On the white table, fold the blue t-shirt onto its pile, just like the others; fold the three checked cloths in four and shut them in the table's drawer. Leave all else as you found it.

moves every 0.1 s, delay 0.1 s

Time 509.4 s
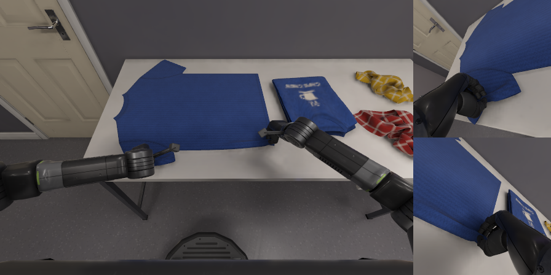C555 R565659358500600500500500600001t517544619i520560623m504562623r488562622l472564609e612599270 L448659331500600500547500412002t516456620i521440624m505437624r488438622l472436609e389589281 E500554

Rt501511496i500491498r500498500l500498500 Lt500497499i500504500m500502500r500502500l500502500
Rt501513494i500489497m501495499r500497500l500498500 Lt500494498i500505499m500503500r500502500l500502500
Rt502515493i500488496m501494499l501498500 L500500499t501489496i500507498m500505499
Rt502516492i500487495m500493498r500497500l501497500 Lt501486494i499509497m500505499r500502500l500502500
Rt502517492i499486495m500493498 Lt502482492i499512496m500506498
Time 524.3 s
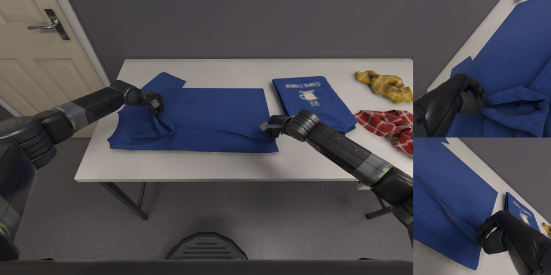C555 R565654360500600500500500600000t517544621i521559625m504558625r487555622l472557609e612598272 L447654390500600500460500408000t514453621i521442626m504443625r488446622l472444609e406580301 E500554

R500498502t498487503i500504501m500504501r500504500l500505500 L501498501t501514503i500497501m500496501r500497500l500496500
R500498502t499490501i500506500m500506500r500507500l500507500 L501498501t500510501i500494500m500494500r500493500l501493500
R500498502t500498500i500502500m500502500r500503500l501503500 L501498501t500501500i500499500m500499500r500498500l501498500
R500498502t500495500i500506500m500506500r500507500l500507500 L500498502t500505500i500494500m500494500r500493500l500493500
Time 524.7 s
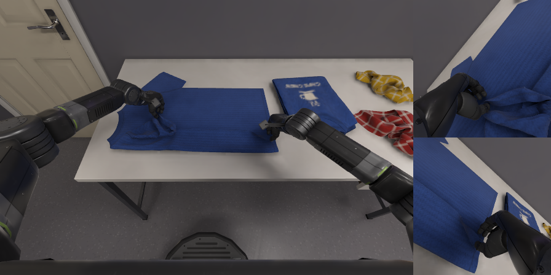C555 R565654361500600500500500600019t515529625i521563626m504563625r488563622l472565609e612598273 L448654391500600500460500408017t515470625i521438626m504438625r488438622l472436609e407580302 E500554

R500498502l500505500 Li500494500m500494500r500494500l500494500
L500499500
R499499500
hold
